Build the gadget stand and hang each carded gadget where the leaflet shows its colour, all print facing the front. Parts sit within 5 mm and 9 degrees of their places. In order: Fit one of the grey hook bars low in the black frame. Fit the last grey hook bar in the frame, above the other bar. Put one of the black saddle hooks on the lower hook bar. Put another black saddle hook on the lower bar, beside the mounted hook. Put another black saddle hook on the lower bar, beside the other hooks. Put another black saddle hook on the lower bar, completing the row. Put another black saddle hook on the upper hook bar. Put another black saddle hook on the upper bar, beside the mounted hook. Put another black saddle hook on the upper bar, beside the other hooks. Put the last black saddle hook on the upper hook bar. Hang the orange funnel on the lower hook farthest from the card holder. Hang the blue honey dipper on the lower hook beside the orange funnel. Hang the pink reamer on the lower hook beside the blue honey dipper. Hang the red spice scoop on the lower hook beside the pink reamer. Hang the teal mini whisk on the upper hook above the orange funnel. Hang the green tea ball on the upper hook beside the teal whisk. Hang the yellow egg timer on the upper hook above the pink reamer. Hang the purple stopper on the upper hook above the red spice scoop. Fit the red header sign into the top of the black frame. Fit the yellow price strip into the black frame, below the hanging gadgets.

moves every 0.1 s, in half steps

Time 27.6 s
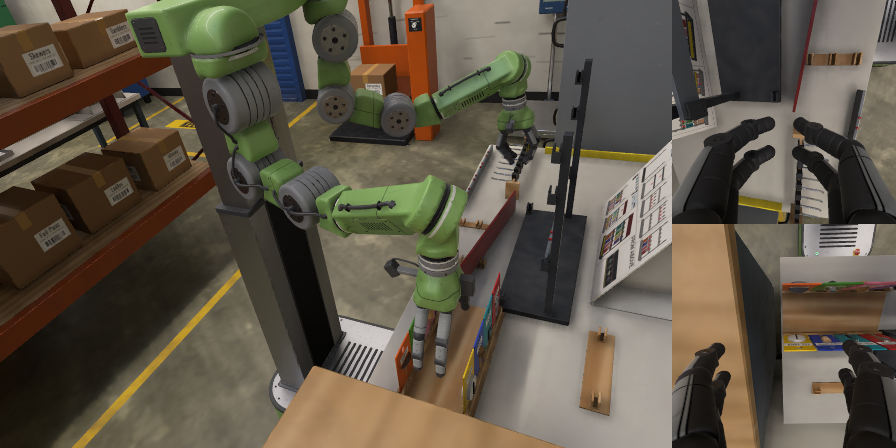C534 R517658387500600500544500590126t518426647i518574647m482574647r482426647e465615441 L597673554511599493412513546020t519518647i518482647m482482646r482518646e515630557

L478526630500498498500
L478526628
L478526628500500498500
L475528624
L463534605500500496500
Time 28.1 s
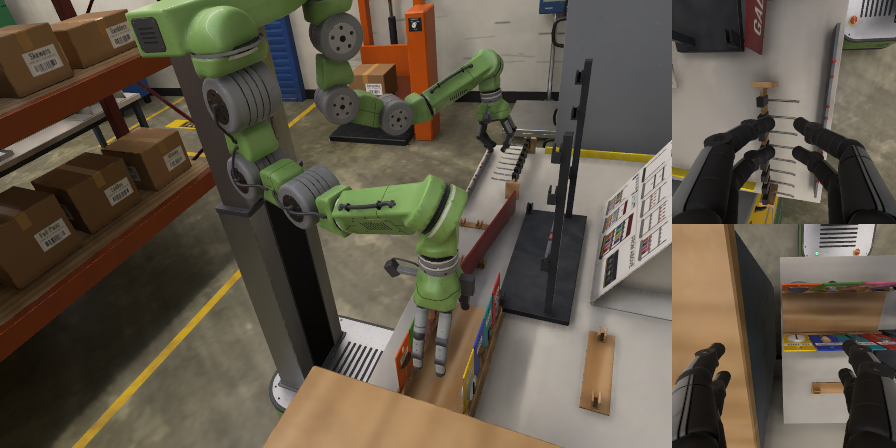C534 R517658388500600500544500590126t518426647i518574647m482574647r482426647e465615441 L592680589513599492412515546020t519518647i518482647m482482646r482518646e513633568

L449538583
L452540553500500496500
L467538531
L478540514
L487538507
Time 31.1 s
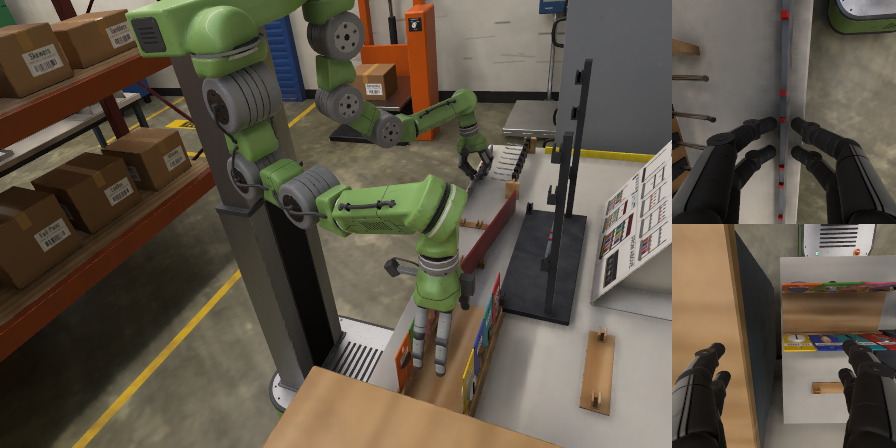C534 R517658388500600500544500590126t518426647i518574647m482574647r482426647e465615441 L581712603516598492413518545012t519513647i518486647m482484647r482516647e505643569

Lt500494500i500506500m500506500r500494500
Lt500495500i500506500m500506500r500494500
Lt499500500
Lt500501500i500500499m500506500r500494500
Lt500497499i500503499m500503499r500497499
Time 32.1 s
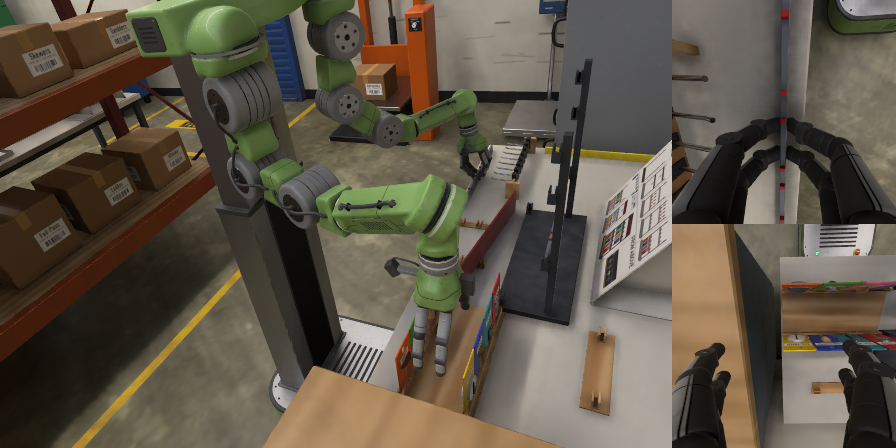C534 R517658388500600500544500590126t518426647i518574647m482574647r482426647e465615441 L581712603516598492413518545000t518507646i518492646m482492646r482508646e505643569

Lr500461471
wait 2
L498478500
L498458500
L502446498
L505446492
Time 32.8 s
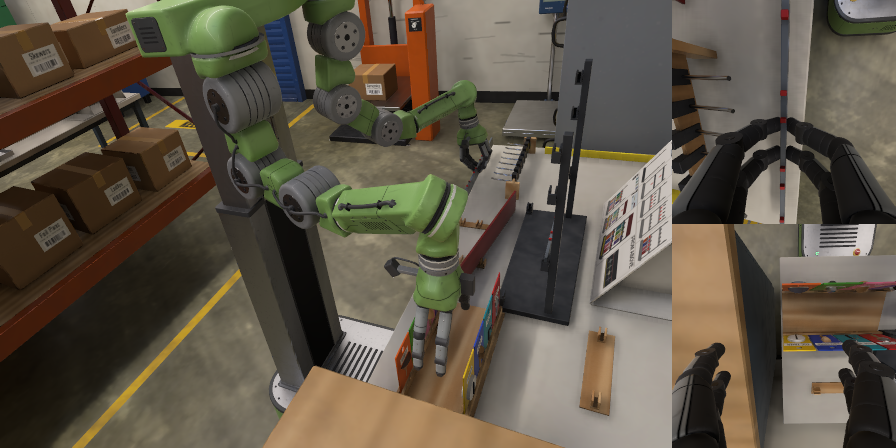C534 R517658388500600500544500590126t518426647i518574647m482574647r482426647e465615441 L581704603516598492413518545000t518507646i518492646m482492646r482508646e504642569

L514444479
L528442463
L546434443
L560428426
L557424414
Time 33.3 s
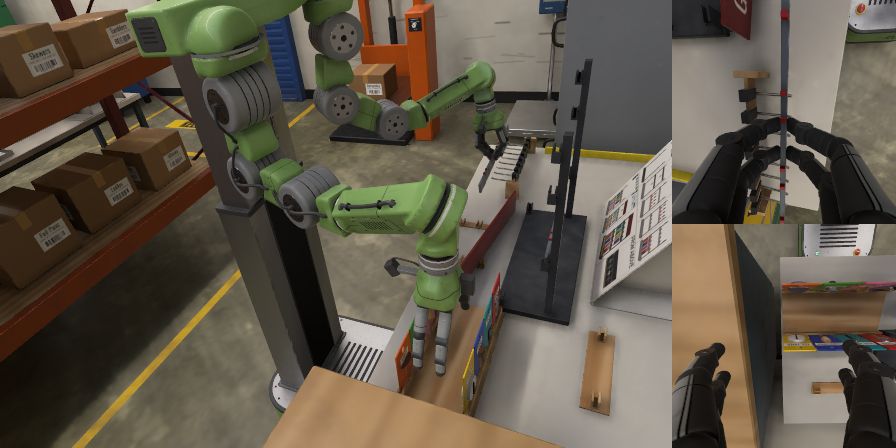C534 R517658388500600500544500590126t518426647i518574647m482574647r482426647e465615441 L593687588516598493413518545000t518507646i518492646m482492646r482508646e510636567

L548420406498500500500
L533416401496500498500
L517416399496500496500
L503418396496500496500
L495420393496500496500
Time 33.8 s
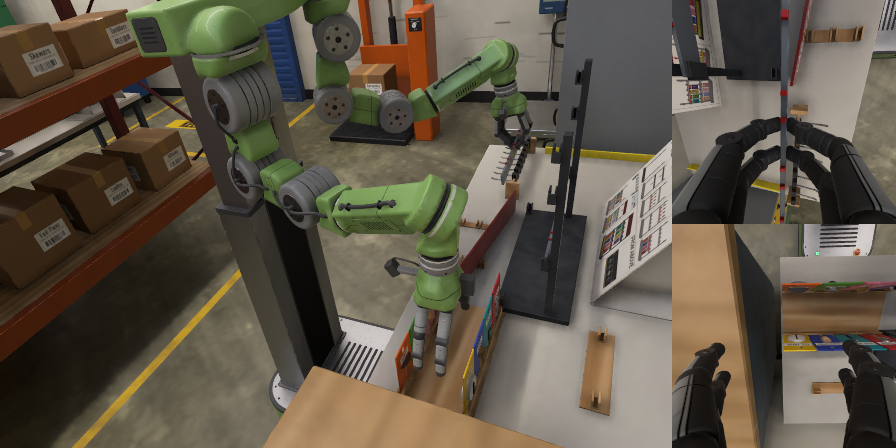C534 R517658388500600500544500590126t518426647i518574647m482574647r482426647e465615441 L599665561519598491413521545000t518507646i518492646m482492646r482508646e514628560

L491420392496500496500
L491420394496500496500e505472470
L491418394494500495500
L491420394494500495500
L491420394496500496500
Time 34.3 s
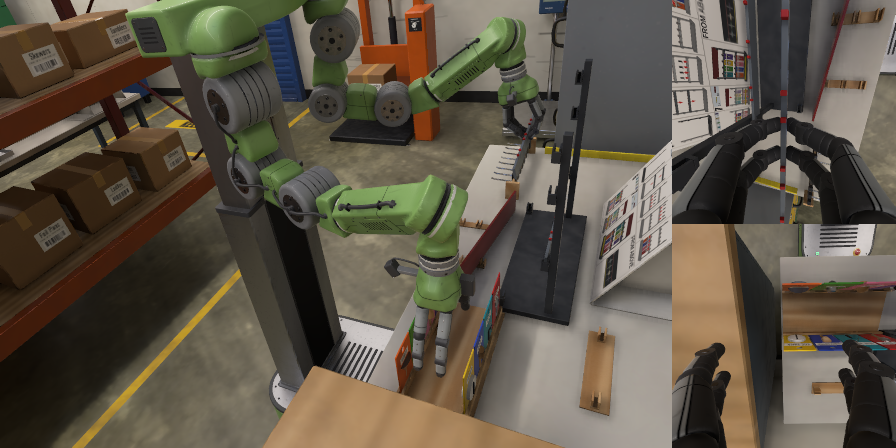C534 R517658387500600500544500590126t518426647i518574647m482574647r482426647e465615441 L597644532524597489414526544000t518507646i518492646m482492646r482508646e514620552

L493422393496500496500
L496426389494500495500e525462456
L498432389494500495500e531470451
L501438392497502494500e531470449
L503446398497502494500
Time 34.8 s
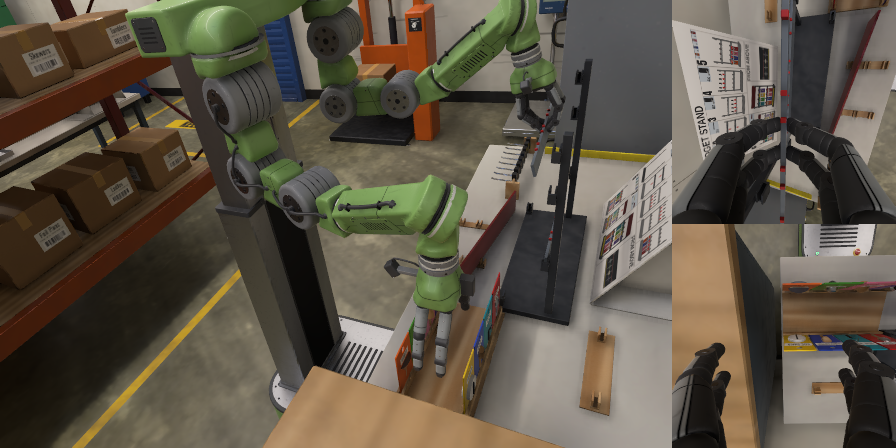C534 R517658387500600500544500590126t518426647i518574647m482574647r482426647e465615441 L597626502528595487415531543000t518507646i518492646m482492646r482508646e520609540

L503460414496500496500
L507472434494500495500
L512492459
L514508479
L511510495
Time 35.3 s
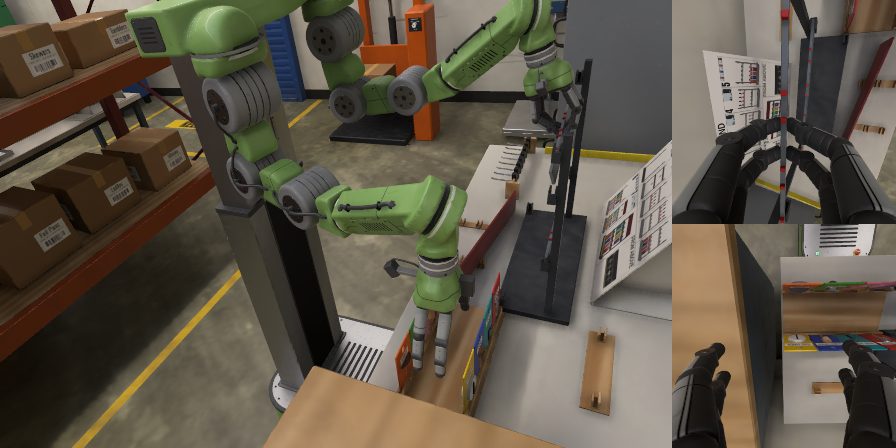C534 R517658387500600500544500590126t518426647i518574647m482574647r482426647e465615441 L600623488530594485416534542000t518507646i518492646m482492646r482508646e525605532

hold
L498498504
L496498502500500498500
hold
L498498502
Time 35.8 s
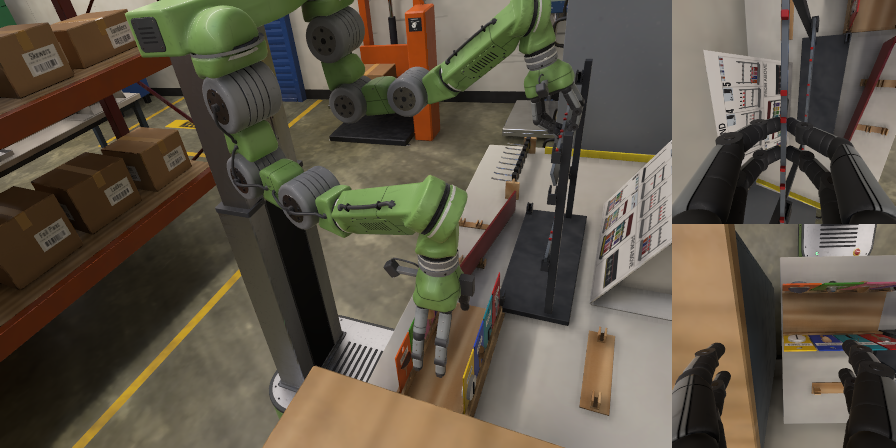C534 R517658387500600500544500590126t518426647i518574647m482574647r482426647e465615441 L600623488531594485416534542000t518507646i518492646m482492646r482508646e525606531

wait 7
L498498504
hold
hold
hold
L498500502
L496504502498500498500
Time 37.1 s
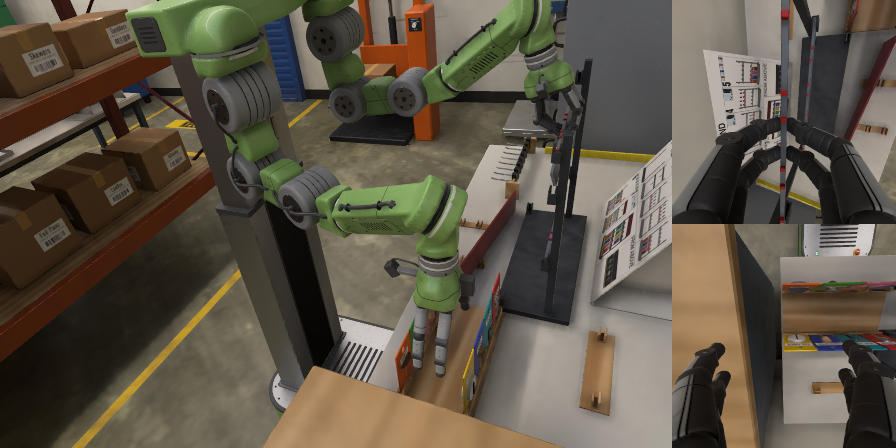C534 R517658387500600500544500590126t518426647i518574647m482574647r482426647e465615441 L600624488531594485416535542000t518507646i518492646m482492646r482508646e525606532

L496508502498502496500
L496510502498502498500
L498508502
L498508504
L495508506
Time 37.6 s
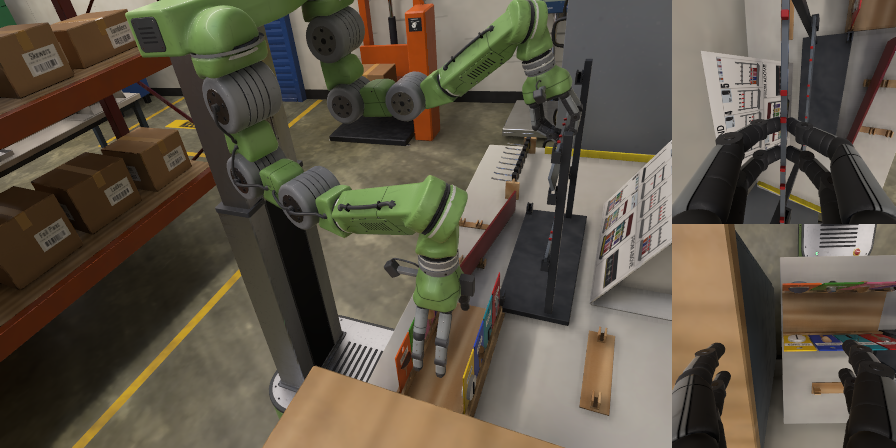C534 R517658387500600500544500590126t518426647i518574647m482574647r482426647e465615441 L600627488532593483417536543000t518507646i518492646m482492646r482508646e523609532

L496508504503500506500
L500506500510500519500
L506506499515500530500
L508508499517500534500
L508508503515500530500
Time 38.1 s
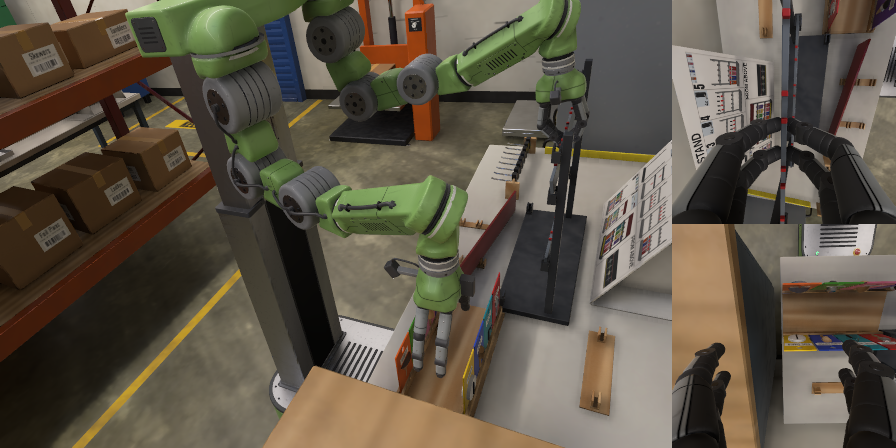C534 R517658387500600500544500590126t518426647i518574647m482574647r482426647e465615441 L601629487511599494412513546000t518507646i518492646m482493646r482508646e531598528

L506506505512500523500i499540471m499538473r499460470
L502506504508500515500
L498506502
L496508500
L496508502500500500500
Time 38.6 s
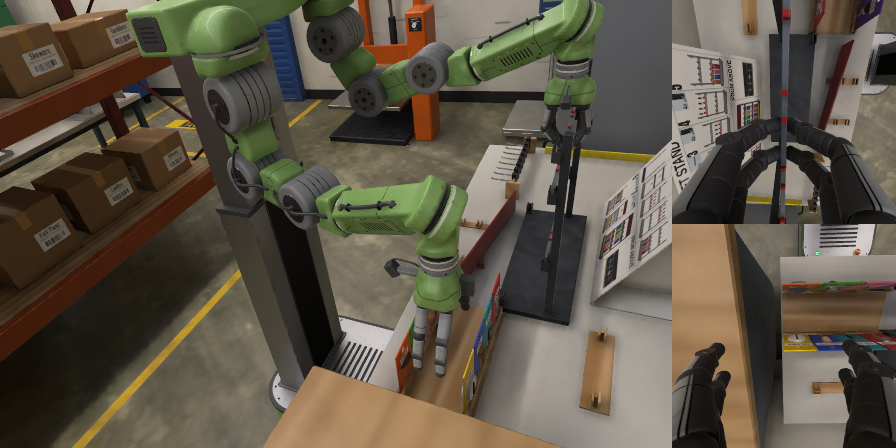C534 R517658387500600500544500590126t518426647i518574647m482574647r482426647e465615441 L601632487502600499411502546000t518507646i518492646m482492646r482508646e536591526

L496508502
hold
hold
hold
L498500502
hold
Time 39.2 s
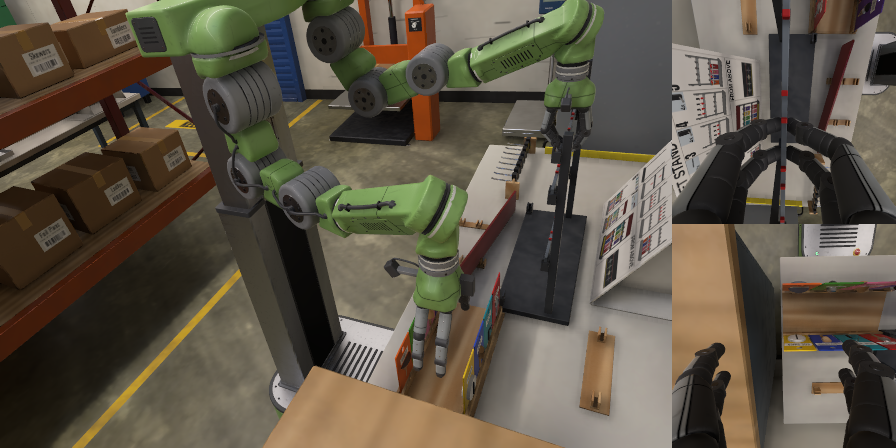C534 R517658387500600500544500590126t518426647i518574647m482574647r482426647e465615441 L601633487502600499411502546000t518507646i518492646m482492646r482508646e536592526

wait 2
Lt500481490i500526485m500525486r500473484
Lt500497498i500505498m500505498r500495498
Lt500501500i500499500m500499500r500501500
Lt500501500i500499500m500499500r500501500
Lt500501500i500499500m500499500r500501500
Lt500502500i500498500m500498500r500502500
Lt500508500i500493500m500493500r500507500
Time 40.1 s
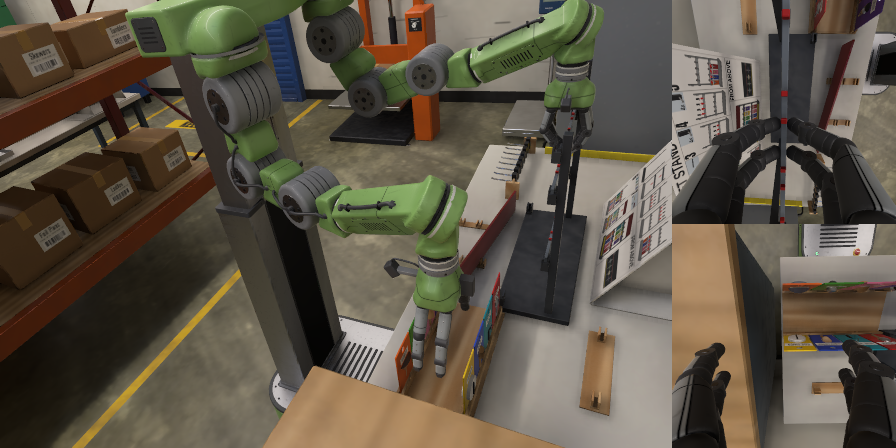C534 R517658387500600500544500590126t518426647i518574647m482574647r482426647e465615441 L601633487502600499411502546006t518511647i518489647m482489646r482511647e536592526

L498500504t500508500i500492500m500491500r500508500
Li500494500m500494500r500506500
Lt500502500
hold
L498498502
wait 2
L498476502m500499500r500501500
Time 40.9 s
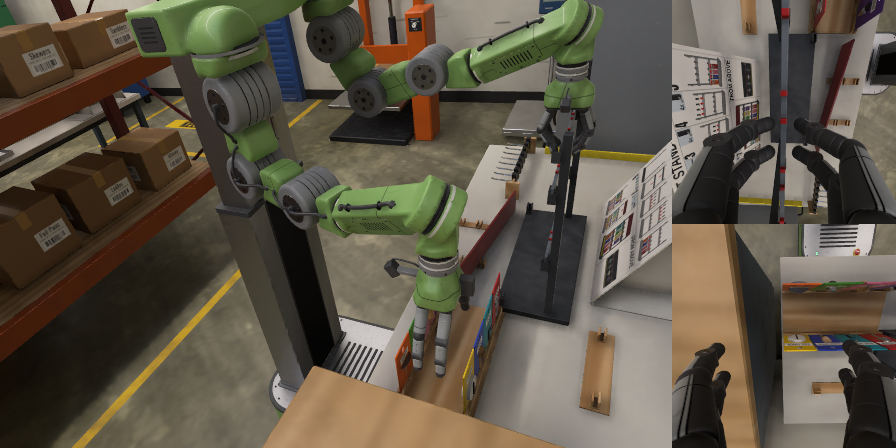C534 R517658387500600500544500590126t518426647i518574647m482574647r482426647e465615441 L601633487502600499411502546020t518518647i518482647m482482646r482518647e536592526

L497456508
L495456526500508496500
L495470550503518494500
L494484578505528490500
L494492598505534486500
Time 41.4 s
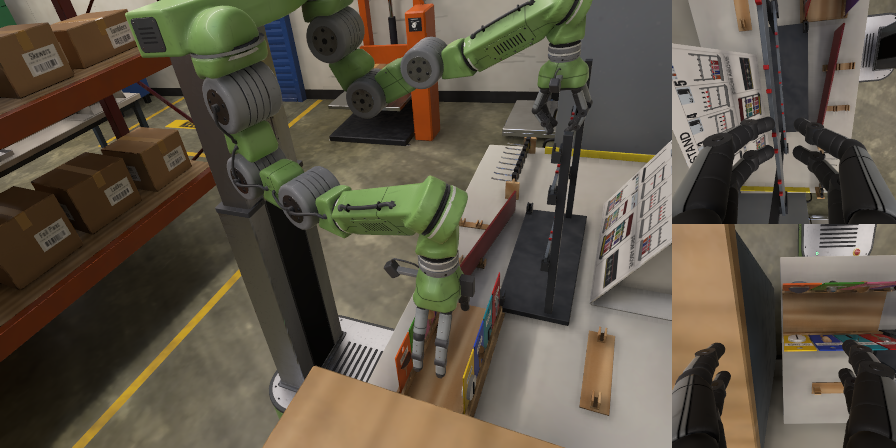C534 R517658387500600500544500590126t518426647i518574647m482574647r482426647e465615441 L601624497507600500418506557020t518518647i518482647m482481646r482519647e533590531

L493494610506540485500
L494496614508542485500
L500504617508540485500
L508512617507540487500
L518528617507540487500
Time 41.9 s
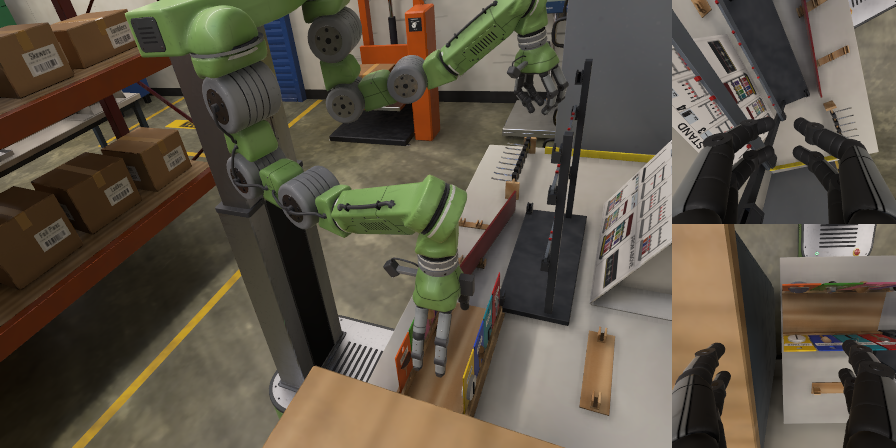C534 R517658387500600500544500590126t518426647i518574647m482574647r482426647e465615441 L601624527522598499446513583020t518518647i518482647m482481646r482519647e525603545

Re502498498 L528544616507538487500e499564546
L541558609507534487500
L548568598507530487500
L555576586505526488500
L556584576505524490500
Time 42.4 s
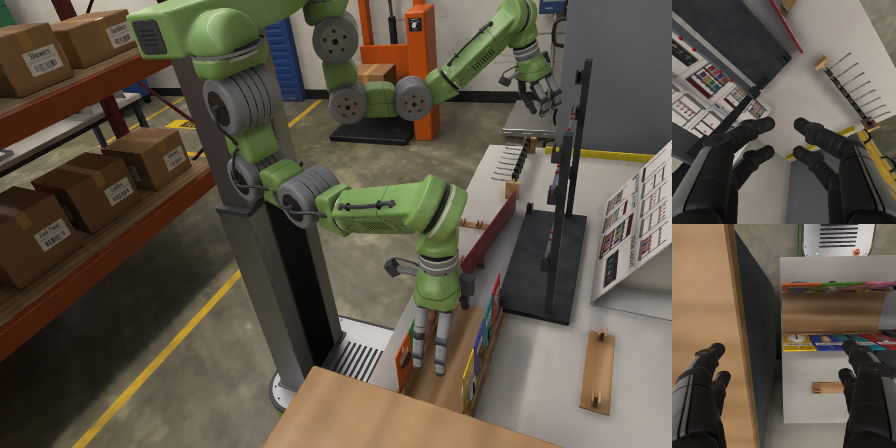C534 R517658388500600500544500590126t518426647i518574647m482574647r482426647e465615441 L614641554531595496475513596020t518518647i518482647m482481646r482519647e528621557

L554594564505526488500
L545602553506530485500
L525602535506536483500e474546515
L505596513506540481500
L485586490506540481500
